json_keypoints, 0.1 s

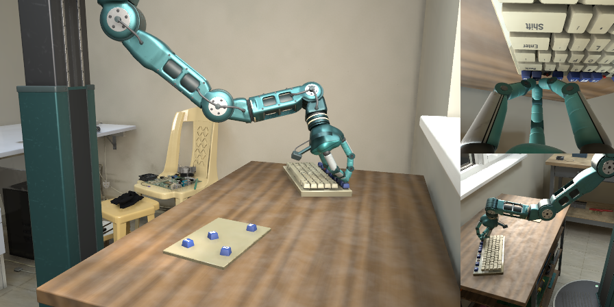R 696 -6 51, 51 5 -86, 31 92 23, 1, tips 0 -11 153, 10 6 152, -3 2 150. Base. Camera 477 -1101 319, -9 98 -19, 100 9 0
{"arm": {"points": [634.0, -11.9, 153.5, 692.4, -16.1, 48.2, 698.9, 3.3, 53.2], "thumb": [0.0, -11.3, 152.6], "index": [10.4, 6.0, 152.3], "middle": [-2.7, 1.6, 150.0]}, "base": [0.0, 0.0, 0.000]}

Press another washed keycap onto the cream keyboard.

{"arm": {"points": [634.2, -11.8, 152.0, 692.6, -15.6, 46.8, 698.8, 2.8, 51.5], "thumb": [0.0, -2.1, 148.0], "index": [-0.4, 0.1, 145.9], "middle": [3.7, -2.0, 146.0]}, "base": [-0.1, 0.0, 0.000]}
